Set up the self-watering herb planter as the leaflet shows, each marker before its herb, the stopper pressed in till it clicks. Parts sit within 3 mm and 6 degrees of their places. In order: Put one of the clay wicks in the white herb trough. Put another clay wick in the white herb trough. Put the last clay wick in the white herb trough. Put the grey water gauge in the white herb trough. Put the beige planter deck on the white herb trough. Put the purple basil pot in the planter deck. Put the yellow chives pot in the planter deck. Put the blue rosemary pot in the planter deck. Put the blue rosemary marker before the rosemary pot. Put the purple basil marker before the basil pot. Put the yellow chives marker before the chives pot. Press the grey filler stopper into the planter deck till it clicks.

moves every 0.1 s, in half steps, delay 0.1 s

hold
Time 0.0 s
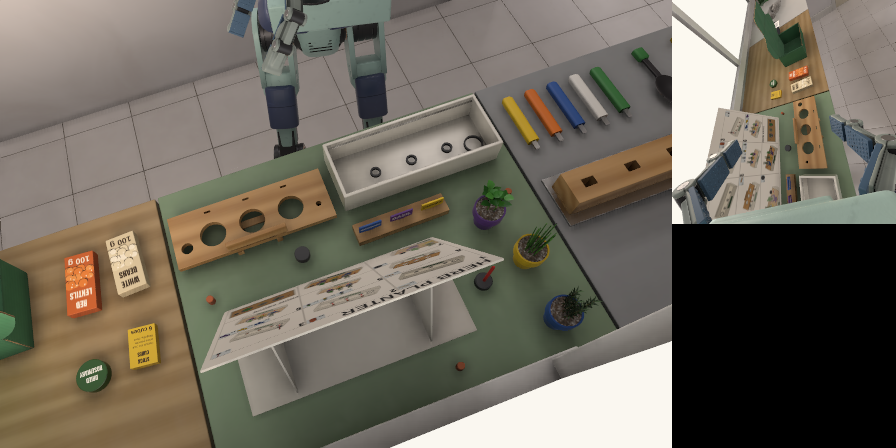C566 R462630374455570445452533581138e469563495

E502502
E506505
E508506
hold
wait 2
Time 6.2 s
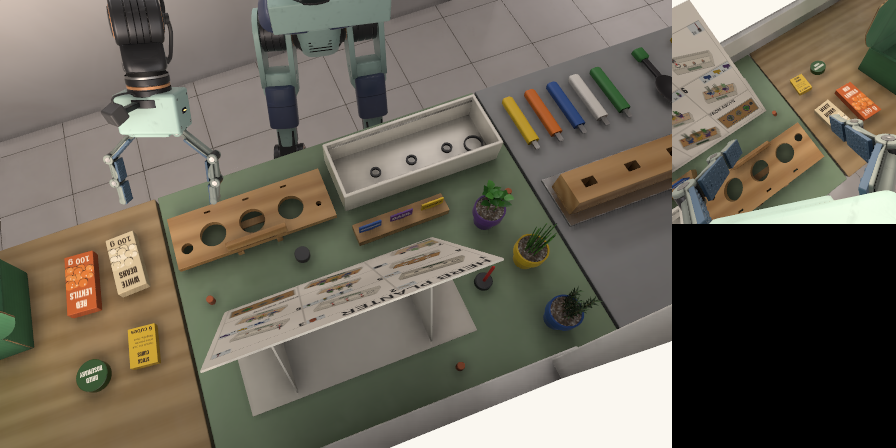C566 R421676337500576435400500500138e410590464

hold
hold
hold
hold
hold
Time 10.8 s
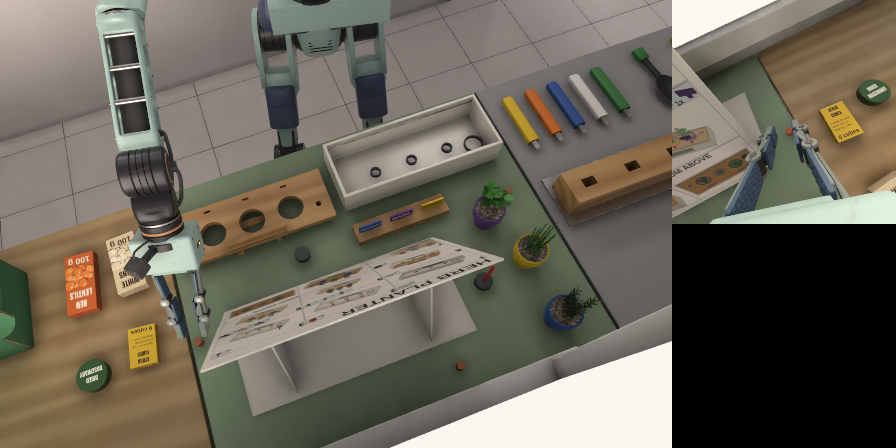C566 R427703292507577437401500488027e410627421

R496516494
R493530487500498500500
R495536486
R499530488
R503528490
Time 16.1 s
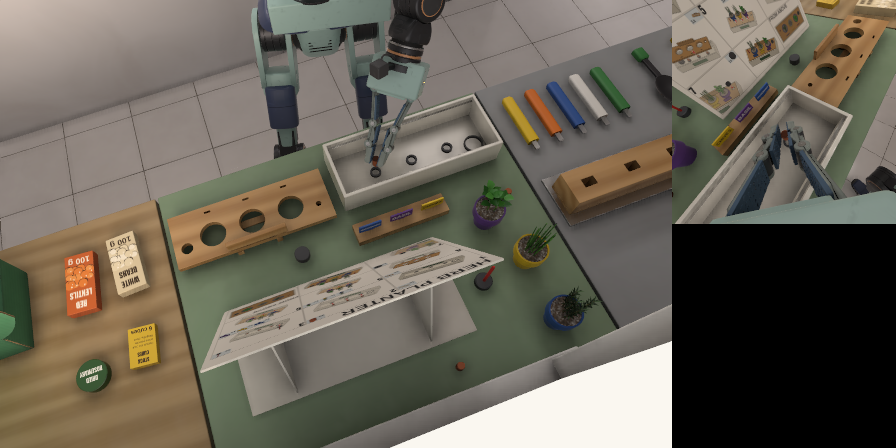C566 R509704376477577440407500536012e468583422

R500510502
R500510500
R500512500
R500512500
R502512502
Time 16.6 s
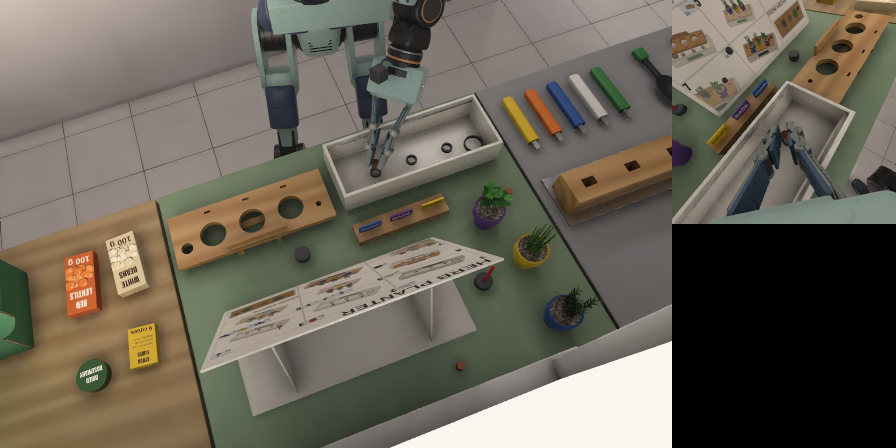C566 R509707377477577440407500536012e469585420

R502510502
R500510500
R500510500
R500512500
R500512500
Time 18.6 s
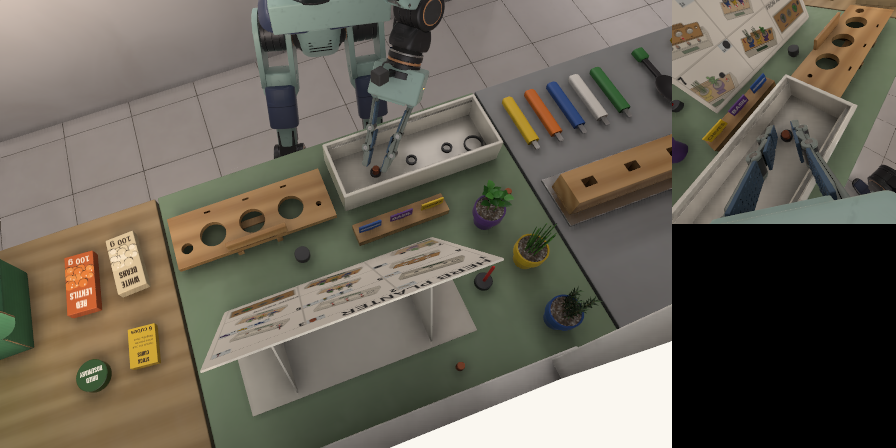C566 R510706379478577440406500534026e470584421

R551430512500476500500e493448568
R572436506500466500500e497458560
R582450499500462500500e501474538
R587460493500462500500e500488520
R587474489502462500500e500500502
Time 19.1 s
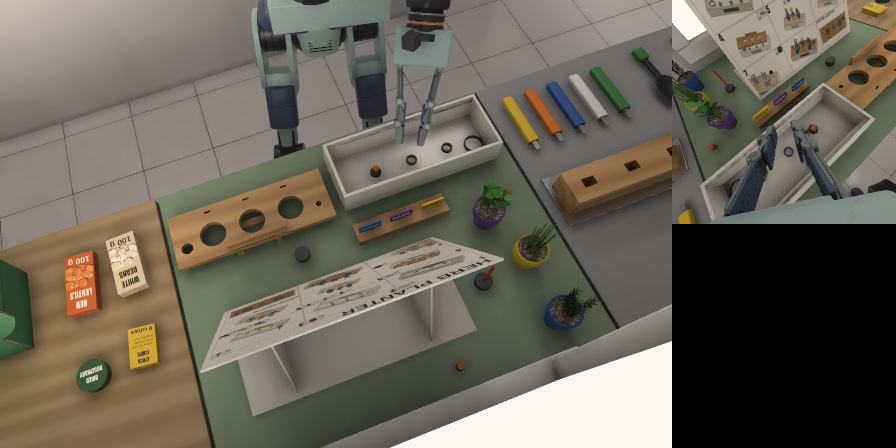C566 R532689380499576436400500501026e469575434

R587482485500462500500e501508488
R586494483500462498500e502516474
R586504481500460498500e501524462
R586516475500460500500e504534450
R586528473500460500500
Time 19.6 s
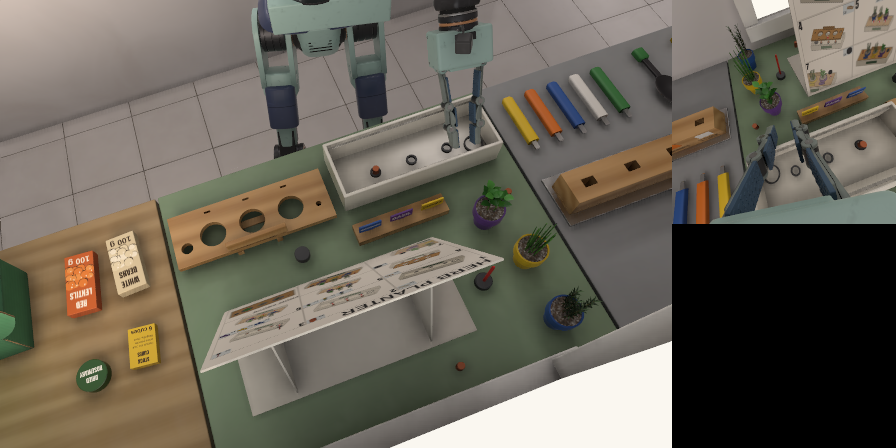C566 R553689376519577439405499469026e471580426

R581542470500462498500
R575554468500466498500
R559558471500472498500
R536552479500482498500
R515534489500490498500
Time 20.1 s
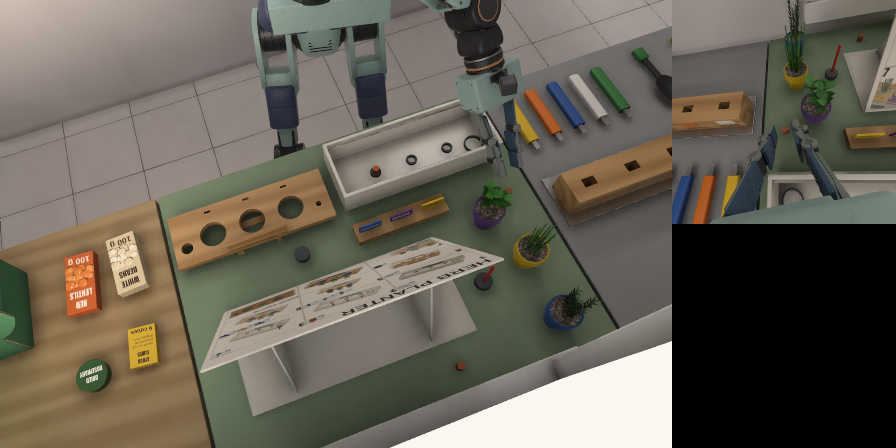C566 R570701369536577447417500444026e475594411

R502516496
hold
hold
R500504498
R505516492
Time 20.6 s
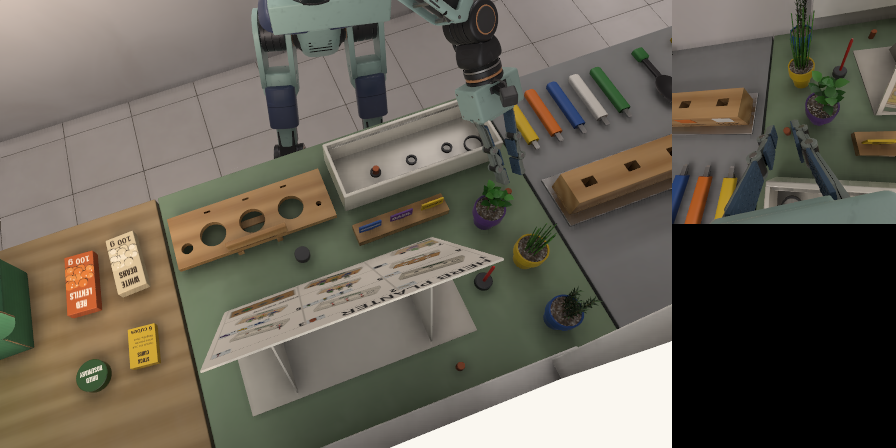C566 R571704368537576447418500443026e475596410

R507526487500500502500
R507532487
R507530491e506532478
R505528492
R505524492
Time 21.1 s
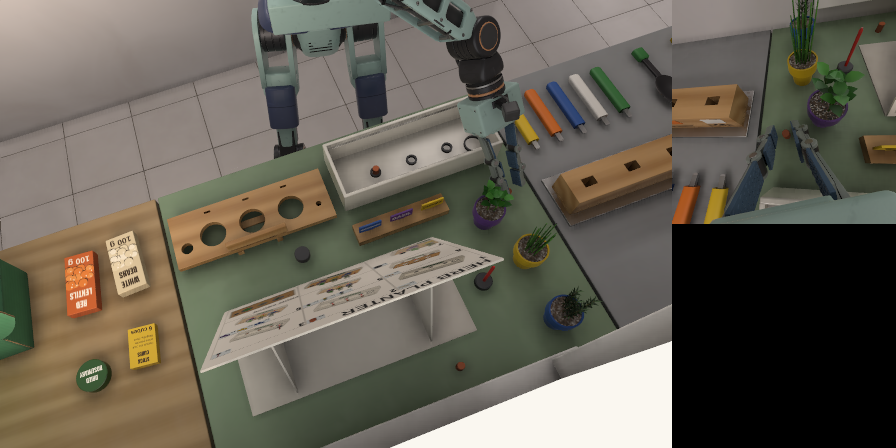C566 R572711365536577447418500443026e477604405

R504514496
hold
R500500500
hold
R500500500500500500480
hold
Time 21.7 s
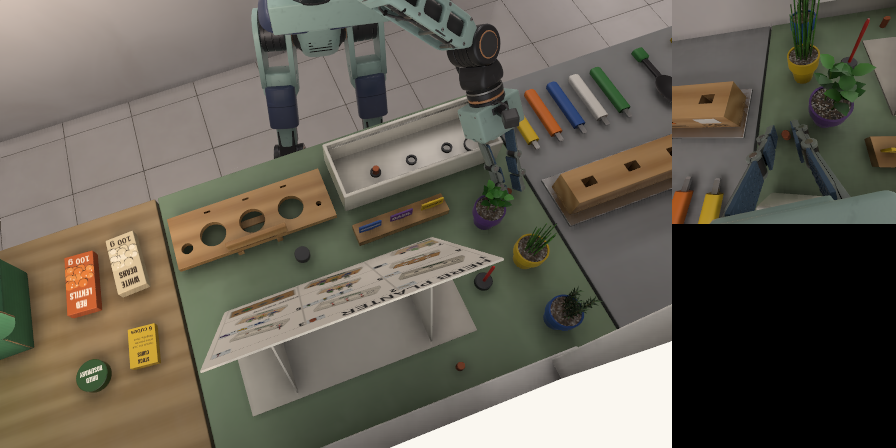C566 R573713364536577447418500443025e478605404

hold
hold
hold
hold
hold
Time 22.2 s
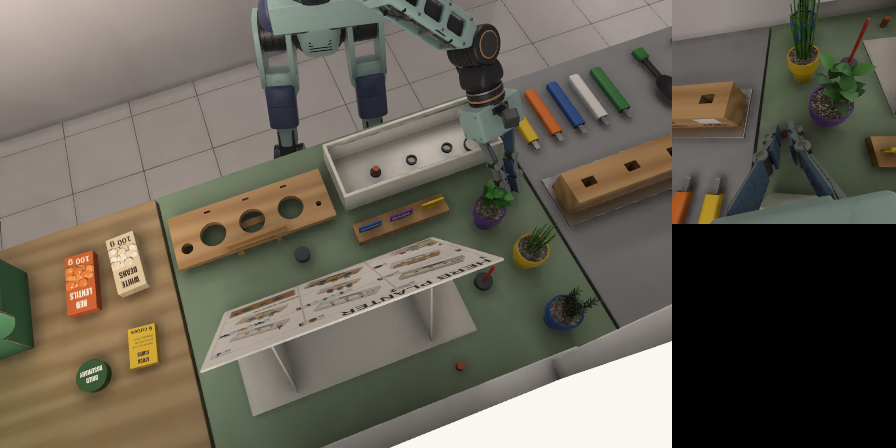C566 R573713365536577447418500443012e478605404

hold
R500480500
R498460502500502500500
R490446519500506500500
R483444539500512500500
R472440554500522500500
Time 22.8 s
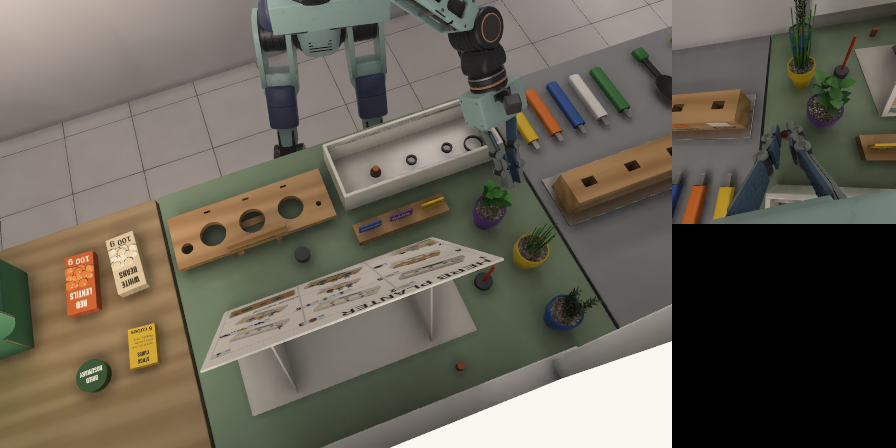C566 R571703369534576445415500447012e477596410

R461440561500528500500
R445448560500530500500
R431462557500532500500e490450553
R424492552500532502500
R424522548500532502500
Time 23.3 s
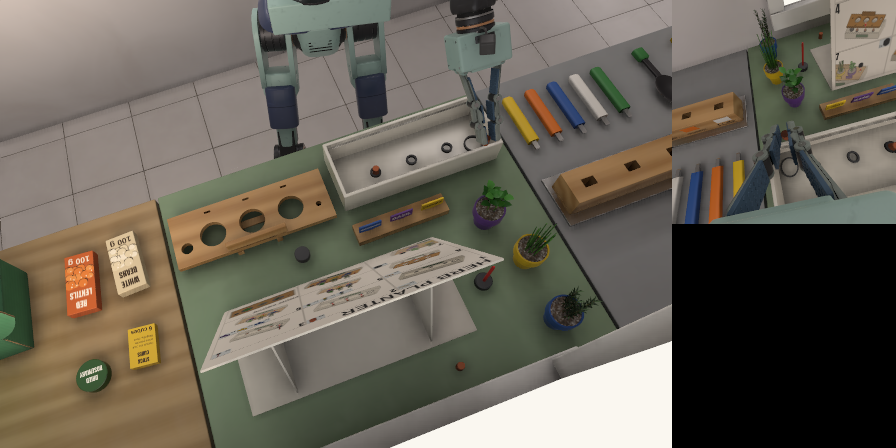C566 R555692384519576438404500471012e475582424

R440546543500528500500
R461560533500522500500
R480560518502514502500
R493546507
R498524502
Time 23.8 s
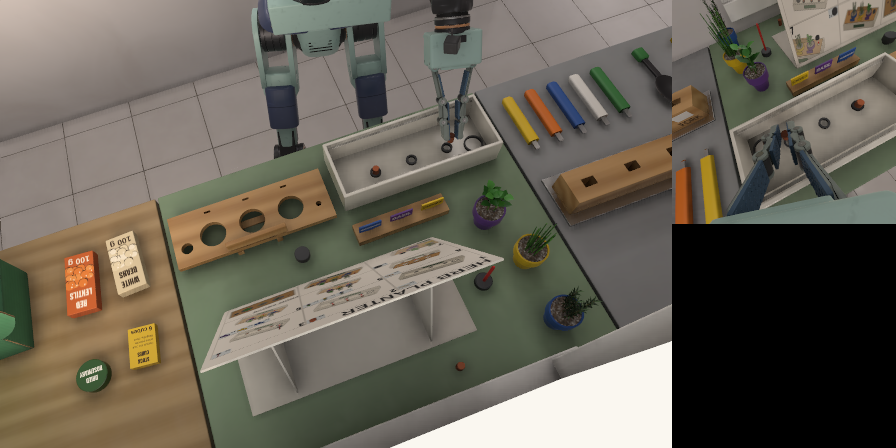C566 R546706391507577436401500488012e483588418

hold
hold
hold
R500502500
R500508500
R500512502
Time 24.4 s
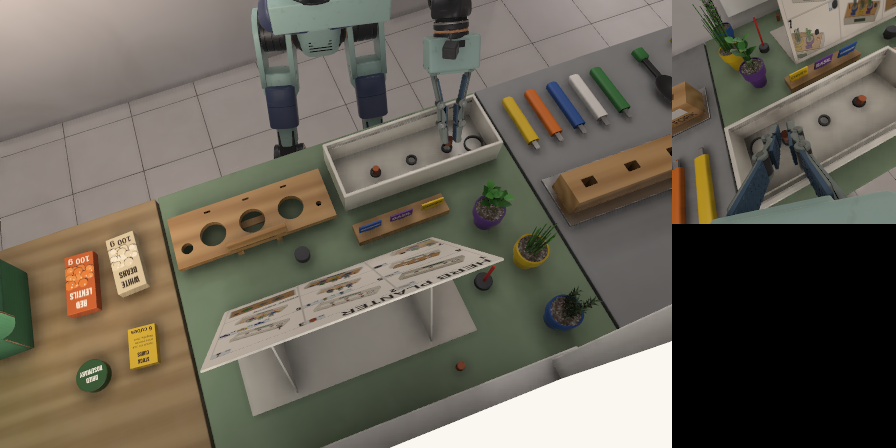C566 R546708391508577437401500488012e483589417

R500512502
R500510502
R500510500
R500510500
R500510500
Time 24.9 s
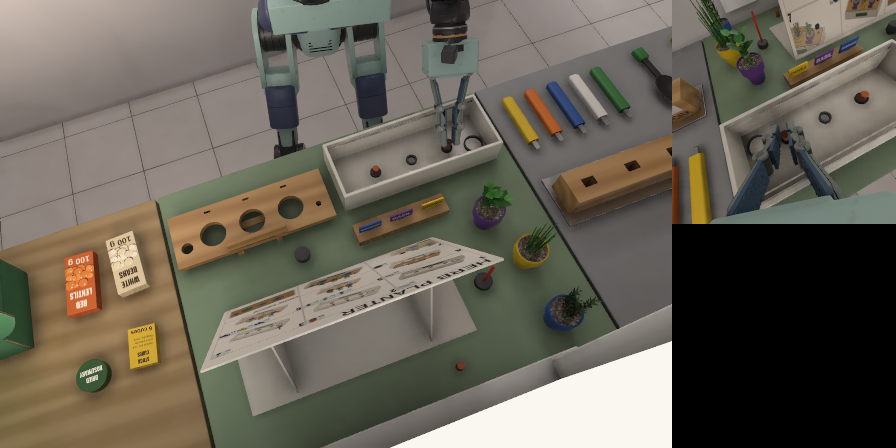C566 R546710392508577436401500488012e485591415

R500510500e501514488
R500510500
R500506500
R500500500
hold
hold
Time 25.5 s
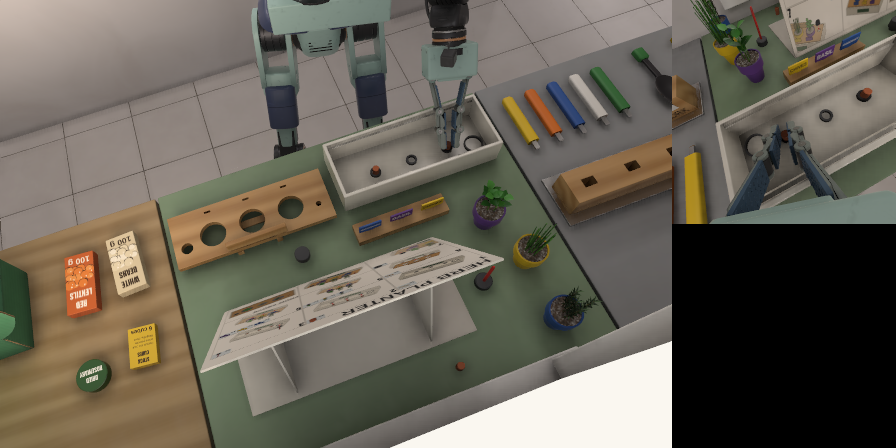C566 R546712392508577437401500488012e485593413

hold
hold
hold
R500500500500500500514
hold
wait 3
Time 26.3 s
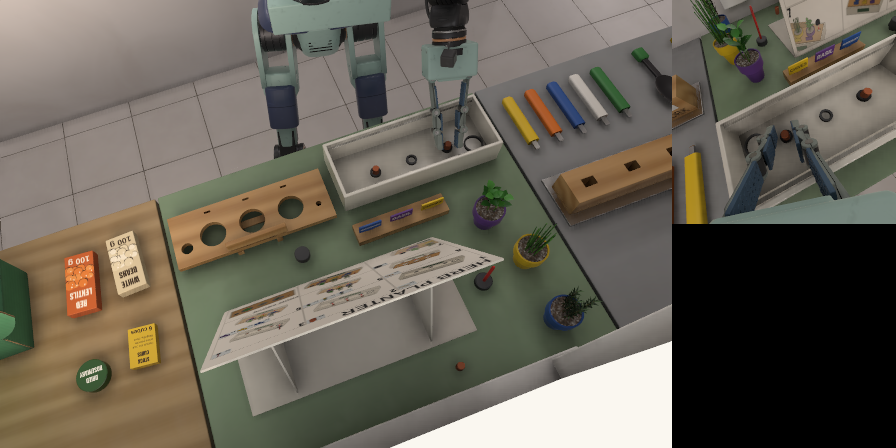C566 R546712392508577437401500488026e485593413

R500488504
R499468512
R486452503500508498500
R467446481500516498500
R453444460502526500500
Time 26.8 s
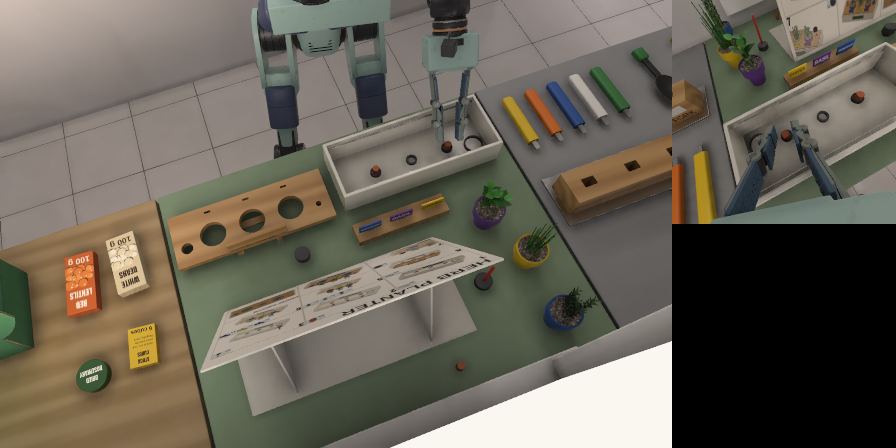C566 R542703391505577436400501494026e480585420

R446442454502532500500e457464541
R446442452502536498500
R448448454502538498500
R450450454502538500500
R450450454502538500500
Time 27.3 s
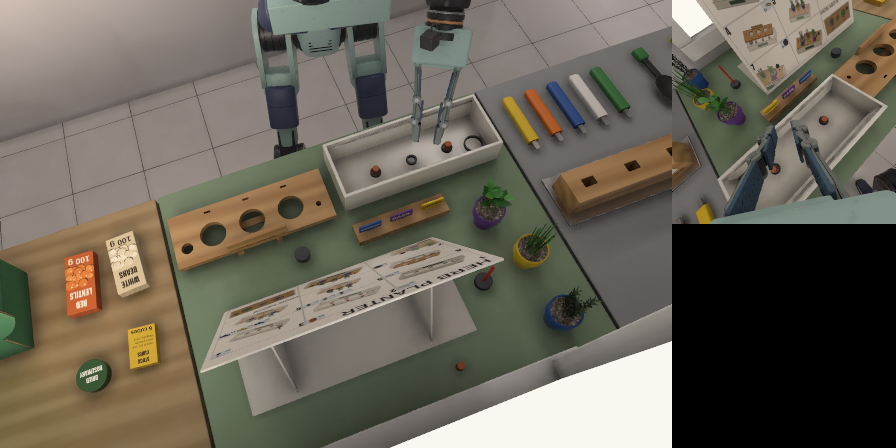C566 R530689380487579439403502522026e471577430

R448448450502538498500e479494512
R446450448502536498500e480498504
R454460452500526500500e484500503
R463468461500518502500
R476480478500510502500
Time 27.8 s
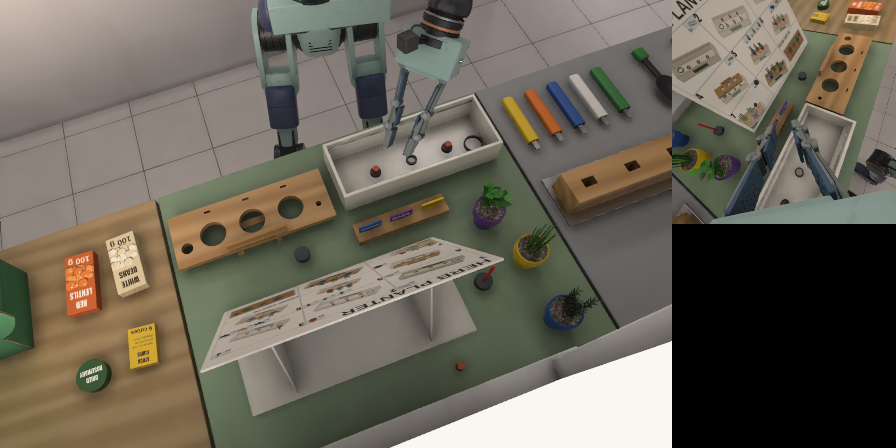C566 R517677366472580447413502550026e466577432

hold
hold
hold
hold
B501500501
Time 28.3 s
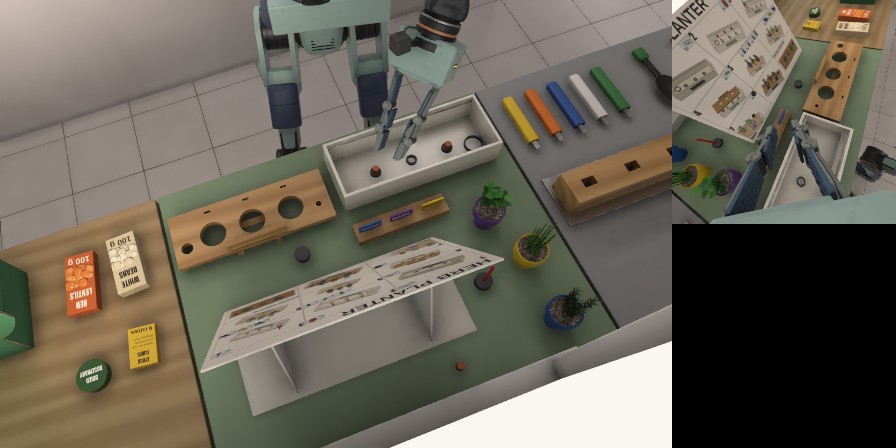C566 R515675364469580448415502553026e466576432

B510502509
B524505524
B539509538
B549512548
B554513553
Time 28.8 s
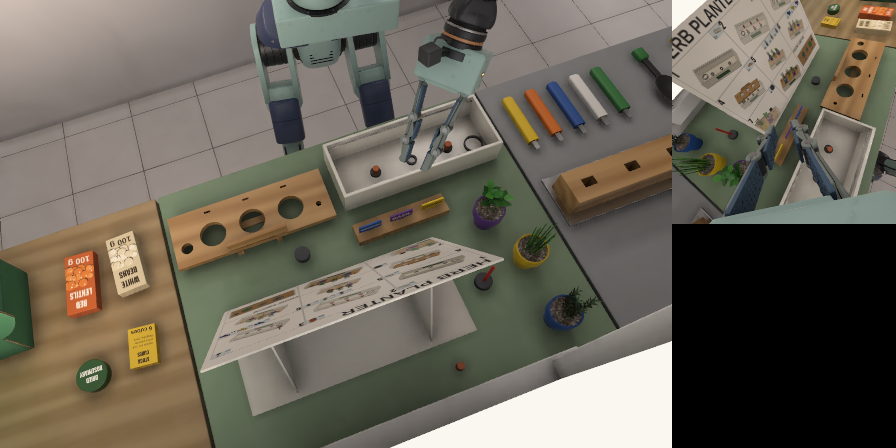C566 R536675353476580445409502542026e477576418

B552512551
B545510545
B534508534
B518504518
hold
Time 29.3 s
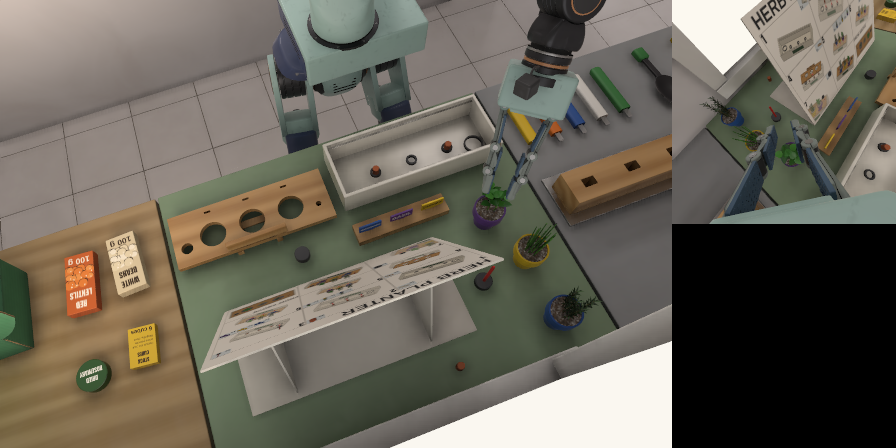C566 R560675344483580442405501530026e495576398

R497498501
hold
hold
hold
hold
R499502477500508500500
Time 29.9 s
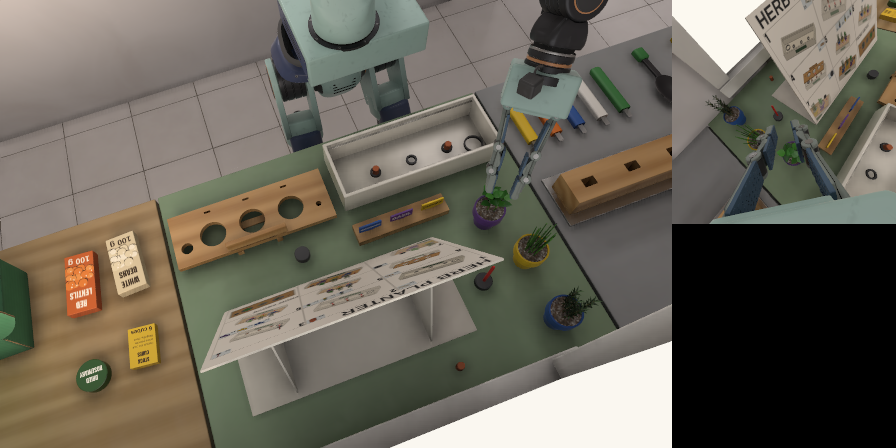C566 R559675345483580442405502530026e495576399

R498504449502516501500
R504508427503524499500
R511508417503530499500
R520510416501534498500
R527514414501536498500e559574438
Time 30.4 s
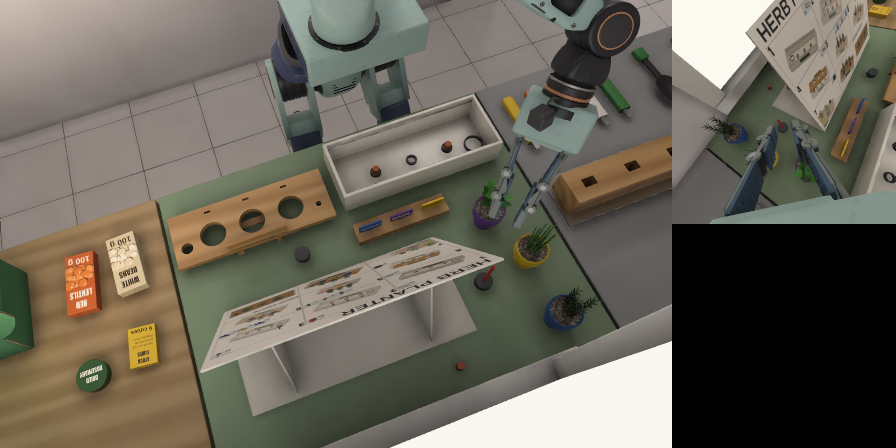C566 R560676328472581449413501549026e504588386

R530516413500534500500e566582442
R527516408500532500500
R519512401500528500500
R502510401500524500500
R475512407499520497500
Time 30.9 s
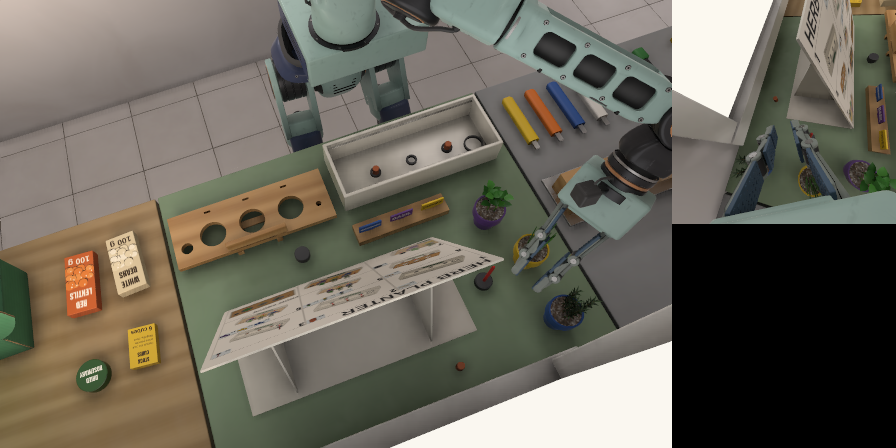C566 R566680300457583464434499575026e523612373

R452518418498516499500
R436534432498512499500
R441558448498508499500
R450572462496506499500
R462576475498504499500
